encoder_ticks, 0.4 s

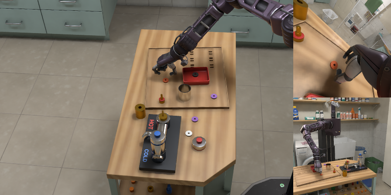R joints 72 85 -118 85 37 -20 78, 391 -538 33, 0 1 -100, 87 -50 -1, 24, tips 14 14 91, 14 65 92, 5 36 62, -8 34 55, -18 32 50. Torso joints 765. Base. Camera 885 755 1319, -21 -67 -72, -93 35 -6
2871,3013,708,3012,2466,1819,2941,24,14,14,91,14,65,92,5,36,62,-8,34,55,-18,32,50,765,0,0,2048

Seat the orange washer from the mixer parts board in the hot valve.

2860,3006,710,3003,2444,1826,2965,24,14,14,91,14,65,92,5,36,62,-8,34,55,-18,32,49,765,0,0,2048
